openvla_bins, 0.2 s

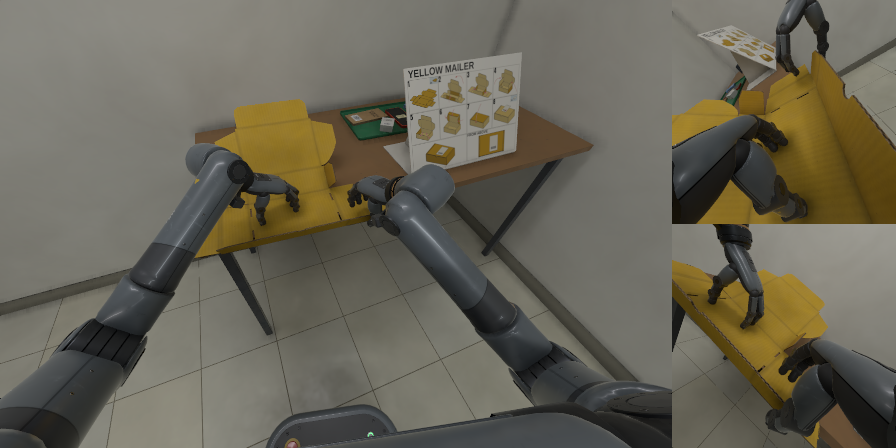R 68 -31 643, -11 52 85, -50 -76 40, 52, tips 17 13 123, 27 81 125, 6 81 125, -16 81 121. L -152 -30 682, 0 65 76, -80 45 -39, 77, tips 16 1 123, 28 -92 125, 6 -94 124, -17 -94 121. Base. Head -7 49. Camera 1259, 0 -66 -75

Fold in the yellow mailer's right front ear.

120 110 133 128 130 129 138 128 128 128 128 128 128 128 128 128 128 128 128 128 128 128 128 128 128 203 128 128 128 128 127 128 128 128 128 128 128 128 128 128 128 128 128
